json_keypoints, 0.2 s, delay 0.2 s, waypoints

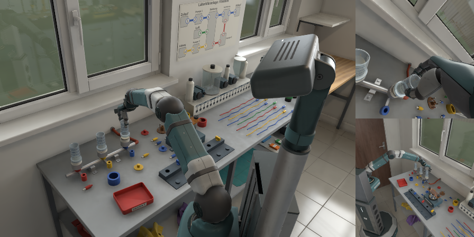R 522 -587 194, 0 0 -100, 60 -80 0, 36, tips 14 21 124, 21 71 126, 4 72 125. Base. Camera 115 641 1025, 9 -85 -53, -99 -14 5
{"arm": {"points": [522.2, -586.7, 314.1, 505.5, -564.6, 194.0, 539.1, -609.0, 194.1], "thumb": [14.4, 21.0, 124.3], "index": [20.8, 71.2, 125.5], "middle": [3.9, 72.1, 125.3]}, "base": [0.0, 0.0, 0.000]}

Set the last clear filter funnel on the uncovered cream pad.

{"arm": {"points": [524.1, -587.2, 301.2, 511.5, -571.0, 181.1, 536.9, -603.9, 181.2], "thumb": [16.0, 32.0, 122.4], "index": [20.5, 64.5, 124.3], "middle": [4.2, 68.4, 124.9]}}
